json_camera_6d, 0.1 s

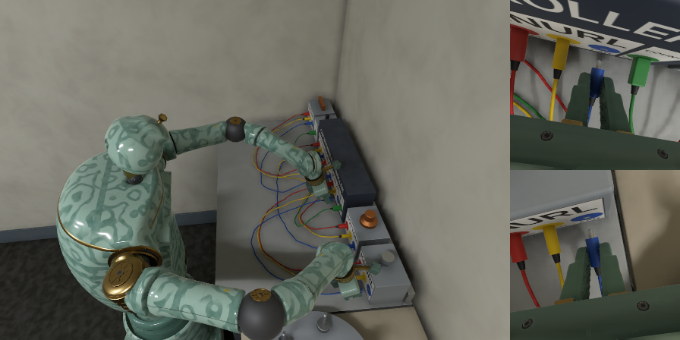R 297 356 961, 45 63 63, 7 68 -73, 12. L 274 108 1227, 45 63 63, 7 68 -73, 12. Base. Camera 989, -7 -73 -68
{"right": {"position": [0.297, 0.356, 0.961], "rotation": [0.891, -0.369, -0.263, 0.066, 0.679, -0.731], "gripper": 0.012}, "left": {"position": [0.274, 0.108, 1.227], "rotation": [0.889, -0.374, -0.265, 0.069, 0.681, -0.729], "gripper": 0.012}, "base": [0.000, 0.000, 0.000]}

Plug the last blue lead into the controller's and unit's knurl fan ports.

{"right": {"position": [0.301, 0.355, 0.961], "rotation": [0.892, -0.369, -0.263, 0.066, 0.680, -0.731], "gripper": 0.000}, "left": {"position": [0.277, 0.108, 1.226], "rotation": [0.891, -0.368, -0.267, 0.065, 0.684, -0.727], "gripper": 0.000}, "base": [0.000, 0.000, 0.000]}
